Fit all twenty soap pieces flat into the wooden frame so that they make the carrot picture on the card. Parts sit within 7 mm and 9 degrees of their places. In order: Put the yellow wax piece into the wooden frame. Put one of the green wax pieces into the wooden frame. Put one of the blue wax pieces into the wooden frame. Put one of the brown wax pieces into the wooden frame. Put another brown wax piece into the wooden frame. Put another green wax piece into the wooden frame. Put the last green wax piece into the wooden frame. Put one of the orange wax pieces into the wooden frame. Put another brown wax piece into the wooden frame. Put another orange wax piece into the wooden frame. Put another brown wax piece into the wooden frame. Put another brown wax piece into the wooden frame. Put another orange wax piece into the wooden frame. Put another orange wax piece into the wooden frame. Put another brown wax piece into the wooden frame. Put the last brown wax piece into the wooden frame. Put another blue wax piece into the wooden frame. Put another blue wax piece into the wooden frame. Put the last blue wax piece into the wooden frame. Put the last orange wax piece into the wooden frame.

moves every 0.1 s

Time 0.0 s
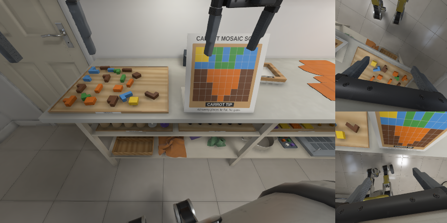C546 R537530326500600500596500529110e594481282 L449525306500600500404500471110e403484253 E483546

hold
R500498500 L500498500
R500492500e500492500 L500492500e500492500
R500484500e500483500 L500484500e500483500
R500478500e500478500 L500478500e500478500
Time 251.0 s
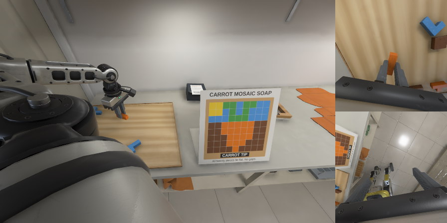C542 R603532235500600500566500425110e586482165 L443607358500600500463500407018e399529308 E549542

L526500526500459500500e518509530
L528501528500460500500
L529501529501462500500
L527501527501469500500
L523500522500478500500
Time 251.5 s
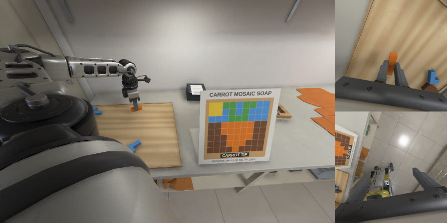C542 R603532235500600500566500425110e586482165 L459608374501600500539500408018e411533324 E549542

L513500513500488500500
L504500504
hold
hold
L500500500500500500500 B501500499
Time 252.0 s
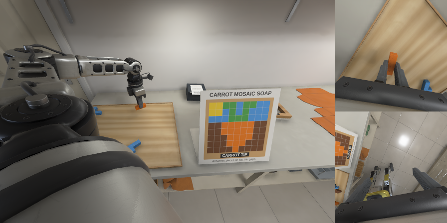C542 R603532235500600500566500425110e586482165 L463608378501600500549500413018e414534327 E549542

B505500493
B512500481
B521499468
R502501500 L503500501 B529499455
B537498445
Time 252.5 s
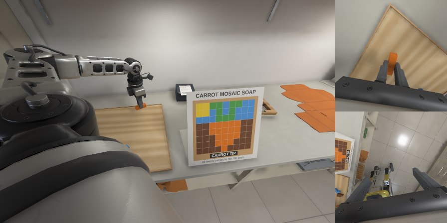C542 R603532235500600500566500425110e586483165 L463608378501600500549500413018e414534327 E549542

B542498436
L501500500 B546497430
B548497426
R501500499 L501500500 B548497425
B547497427
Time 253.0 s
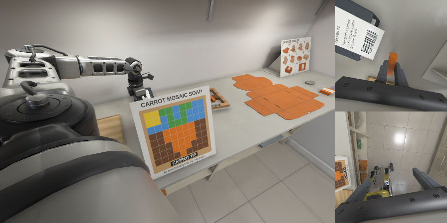C542 R603532235500600500566500425110e586483164 L463608378501600500549500413018e420534331 E549542

B544497432
B540497438
B534498447
L499499499 B528499458
L498500499 B520499470
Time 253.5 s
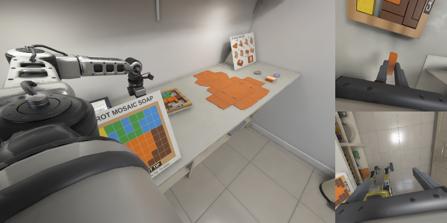C542 R603532235500600500566500425110e586483165 L463608378500600500549500413018e414534327 E549542

R498500500 B511500483
R498500500 L497499499
R498499500 L497499499
hold
hold
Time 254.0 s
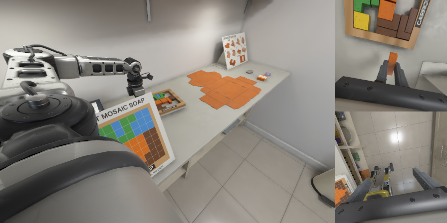C542 R603532235500600500566500425110e586483165 L463608378501600500549500413018e414534327 E549542

hold
hold
L500500500
hold
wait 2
L514500509
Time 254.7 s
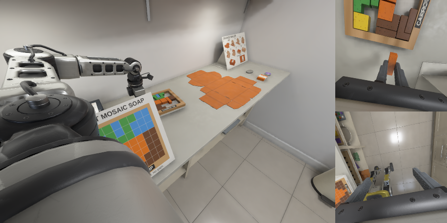C542 R603532235500600500566500425110e586483165 L463608378500600500549500413018e414534327 E549542

L528500519
L539500525
L542499527
L540499526
L536501523
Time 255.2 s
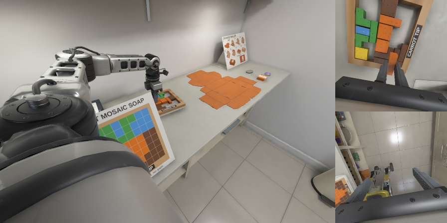C542 R603532235500600500566500425110e586483165 L484608391500600500549499413018e432538340 E549542

L531503520
L526504517
L519506513
L513509508
L506510504
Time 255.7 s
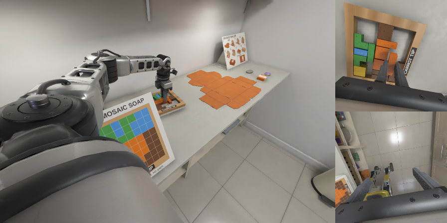C542 R603532235500600500566500425110e586483165 L495611398500600500549500413018e448542345 E549542

L501510502
hold
L500502500
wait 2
L500501500
L500503500
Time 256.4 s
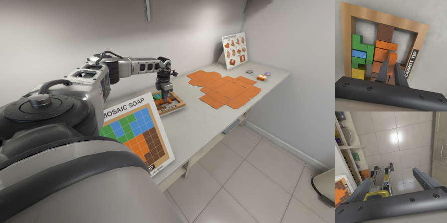C542 R603532235500600500566500425110e586483165 L495614399501600500549500413018e449543345 E549542

L500504500
L500505500
L500506500
L500506500
L500505500
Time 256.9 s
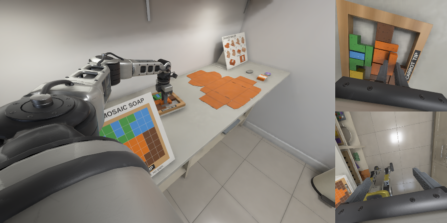C542 R603532235500600500566500425110e586483165 L495617399501600500549500413018e450544345 E549542

L500505500
L499505501
L499504501
hold
hold
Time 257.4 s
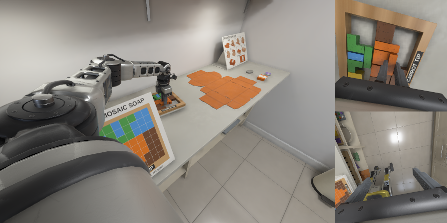C542 R603532235500600500566500425110e586483165 L495619399501600500549500413018e450545345 E549542

hold
L500500500500500500510
L500500500500500500507
hold
hold
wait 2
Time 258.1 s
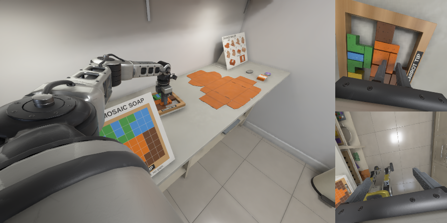C542 R603532235500600500566500425110e586483165 L495619399501600500549500413025e450545345 E549542

L497489498500498500505
L492480494500494500500
L479481484500485500500
L468488474500477500500
L463494470500472500500
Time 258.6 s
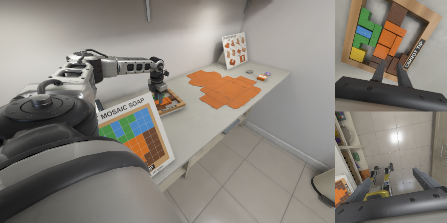C542 R603532235500600500566500425110e586483165 L484611391500600501570500428030e437541342 E549542

L463498470499469500500
L463501471499469500500
L463502471499471500500
L468501475499478499500
L476500480499486500500
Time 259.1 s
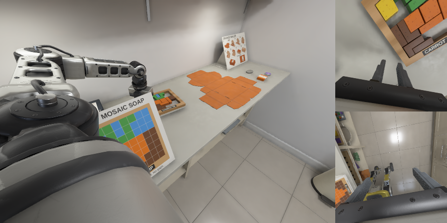C542 R603532235500600500566500425110e586483165 L467611377501600501595499468030e417535330 E549542

L487500489499494500500
L496501496500498500500
L500501500
hold
hold
hold
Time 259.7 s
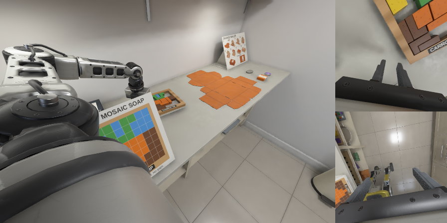C542 R603532235500600500566500425110e586483165 L464611374501600500596500473030e414533327 E549542

B498500502
B494500509
B487500520
L498499500 B480499531
R498499500 B473499540
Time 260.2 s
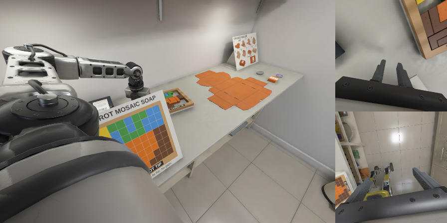C542 R603532235500600500566500425110e586483164 L464611374500600500596500473030e416533329 E549542

L498499499 B468499548
L499500499 B463498556
B458497564
R500500500 L499500499 B454497570
B451497574
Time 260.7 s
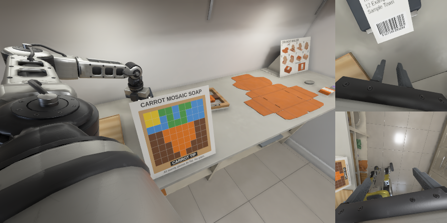C542 R603532235500600500566500425110e587482164 L463611374501600501596500473030e419533331 E549542

B449497577
B448496580
B448496580
B448496579
B450496577
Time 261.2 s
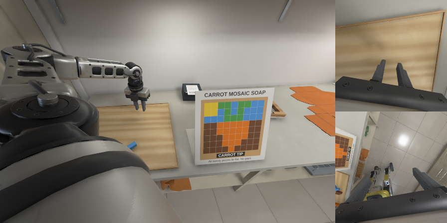C542 R603532235500600500566500425110e587482164 L463611374501600500596499473030e419533331 E549542

B452496574
B455497568
B459498562
B464498555
B470499547
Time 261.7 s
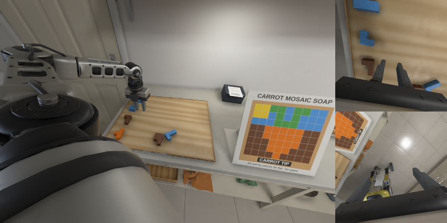C542 R603532235500600500566500425110e587482165 L464611374501600501596499473030e417533329 E549542

L502500500 B476499538
R501501500 B482499528
B488500518
R501500499
L502500501
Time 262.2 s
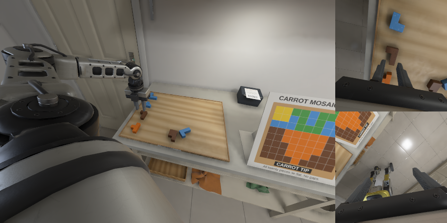C542 R603532235500600500566500425110e586482165 L464611374501600501596499473030e414533327 E549542

hold
hold
hold
hold
hold
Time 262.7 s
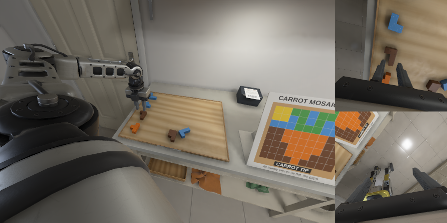C542 R603532235500600500566500425110e586482165 L464611374501600500596500473030e414533327 E549542

L502508500
L503516500
L502520500
L501518500
L501515500
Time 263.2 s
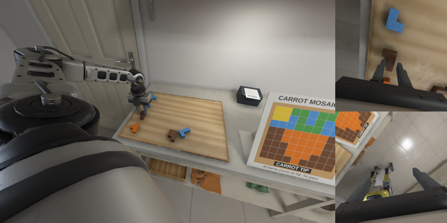C542 R603532235500600500566500425110e586482165 L465620374501600500596500473030e416535329 E549542

L500512500
L500507500
L500503500
hold
hold
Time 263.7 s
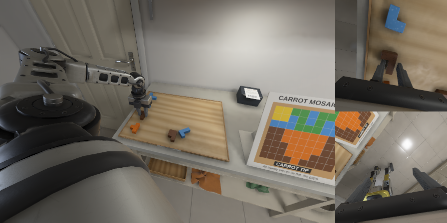C542 R603532235500600500566500425110e586482165 L465622374501600501596500473030e417535330 E549542

L500499500500501500470
hold
L500500500500500500500
hold
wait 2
L500487500500497500500
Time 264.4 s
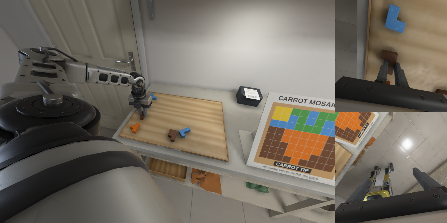C542 R603532235500600500566500425110e586482165 L465622374500600500596500473018e417535330 E549542

L500476500500492500500
L500476500500479500500
L500483499499467500500
L500487500500461500500
L500488500500460500500
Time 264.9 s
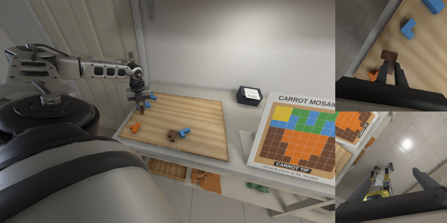C542 R603532235500600500566500425110e586482165 L465611374500600501597499525018e415533328 E549542

L500489500500466500500
L500491500500475500500
L500495500500486500500
hold
hold
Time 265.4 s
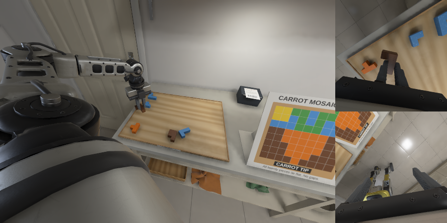C542 R603532235500600500566500425110e586482165 L465608374500600501584499554018e414533327 E549542

hold
B504500495
B510500486
B516500476
L502500501 B523499466
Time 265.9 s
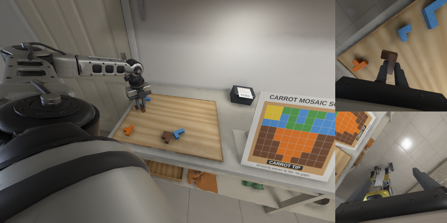C542 R603532235500600500566500425110e586482165 L465608374500600501585499553018e412533325 E549542

B529499457
R501500499 B535498449
L502500500 B539498441
B544497434
B547497429
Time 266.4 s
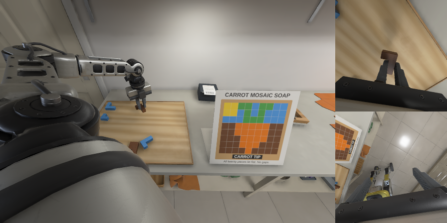C542 R603532235500600500566500425110e586483165 L466608374500600501585499553018e410533323 E549542

R501501500 B550497425
L501500500 B552496422
B554496420
B554496420
B553496421
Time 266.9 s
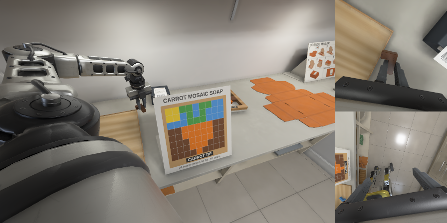C542 R603532235500600500566500425110e586483165 L466608374500600501585500553018e409533323 E549542

B552496422
B550497425
B547497430
B543497436
B539498442
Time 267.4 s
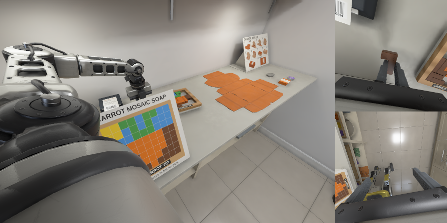C542 R603532235500600500566500425110e586483165 L466608374500600501585500553018e410533324 E549542

L499499500 B533498450
B528499458
B522499467
L499500499500500499500 B515500477
B508500487
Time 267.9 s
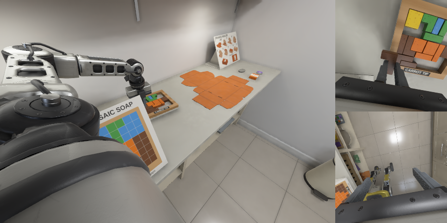C542 R603532235500600500566500425110e586483165 L465608374500600500585499553018e413533326 E549542

R498499500 L497500499
R499499501
hold
hold
hold
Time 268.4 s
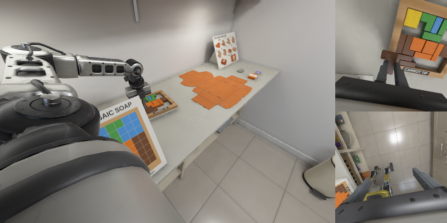C542 R603532235500600500566500425110e586482165 L465608374501600501585499553018e414533327 E549542

hold
L512499508
L525499518
L537499526
L543499530
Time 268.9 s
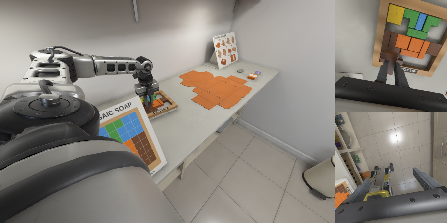C542 R603532235500600500566500425110e586482165 L477608383501600500585499553018e422537333 E549542

L543499529
L539499527
L534500524
L530501521
L526503518
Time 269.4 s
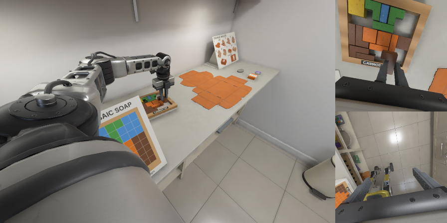C542 R603532235500600500566500425110e586482165 L496608396501600500585499553018e444543344 E549542

L521504515
L515507511
L509509507
L504510503
L501509501
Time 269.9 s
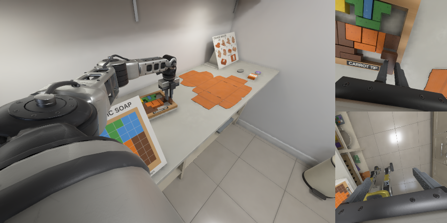C542 R603532235500600500566500425110e586482165 L502612400501600500585499553018e455546346 E549542

L500506500
L500502500
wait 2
L500501500
L500503500
L500503500
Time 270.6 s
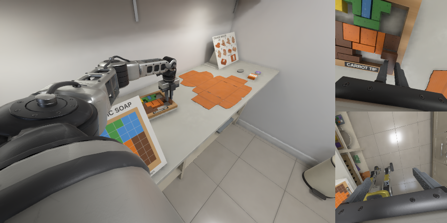C542 R603532235500600500566500425110e586482165 L502614400501600501585499553018e456547345 E549542

L500502500
L500503500
L500504500
L500505500
L500505500
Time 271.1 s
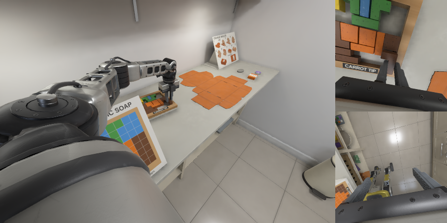C542 R603532235500600500566500425110e586482165 L502616400501600501585499553018e456548345 E549542

L500505500
L501505500
L501505500
hold
hold
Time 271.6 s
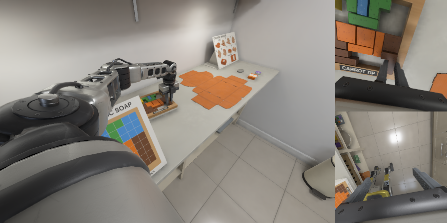C542 R603532235500600500566500425110e586482165 L502618400501600500585499553018e457549345 E549542

hold
L500500500500500500510
L500500500500500500507
hold
hold
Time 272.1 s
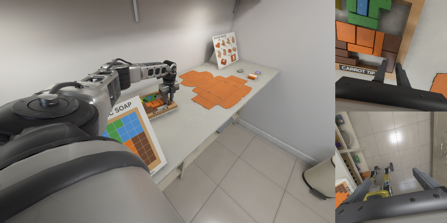C542 R603532235500600500566500425110e586482165 L502618400501600500585499553025e457549345 E549542

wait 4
L499501500
hold
hold
hold
L500497500
L500494500
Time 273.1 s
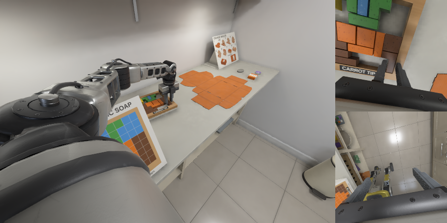C542 R603532235500600500566500425110e586482165 L502618400501600500585499553025e456549345 E549542

L500495500
hold
hold
L500500500500500500475
hold
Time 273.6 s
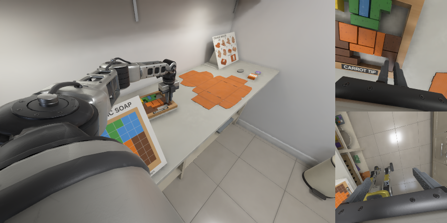C542 R603532235500600500566500425110e586482165 L502617400501600501585499553000e456548345 E549542

hold
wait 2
L500501501
L500502502
hold
hold
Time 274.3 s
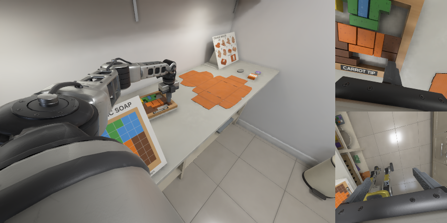C542 R603532235500600500566500425110e586482165 L502617401501600500585499553000e457549345 E549542

hold
L500501500
L500503500
L500505500
L500504500
L500503500
hold
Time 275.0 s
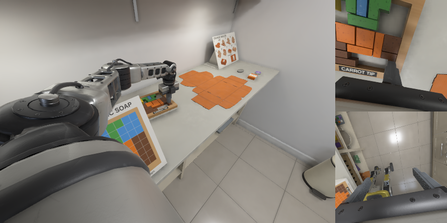C542 R603532235500600500566500425110e586482165 L502619401501600501585499553000e457549345 E549542

L500503500
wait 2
L500498500500500500540
L499494500500500500540
L499494500500500500533
hold
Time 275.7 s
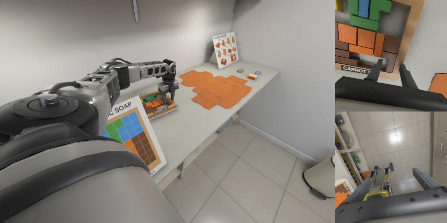C542 R603532235500600500566500425110e586482165 L501617401501600501585499553045e456548345 E549542

hold
hold
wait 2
L504489498500505500505
L510479496500512500500
L516478494500524500500e504489502
